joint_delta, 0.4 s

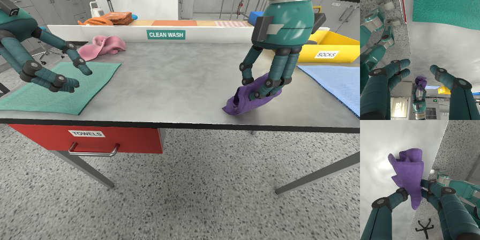R joints 108 60 -120 109 107 -57 -131, 387 -222 872, -15 -3 -99, -98 -14 15, 11, tips 0 -23 146, 12 6 147, -12 4 147. L joints 77 64 -80 89 125 -60 -165, 469 162 903, -12 -57 -82, 98 -21 0, 41, tips 0 29 146, 12 -28 147, -12 -28 147. Torso joints 483. Base. Head -10 48. Camera 186 -14 1037, 66 -12 -74, -17 -98 0

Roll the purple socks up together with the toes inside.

R467425530325642377363489t500513496i500491496m500489495 L503504501505499501502501t500499500i500500500m500499499 T499
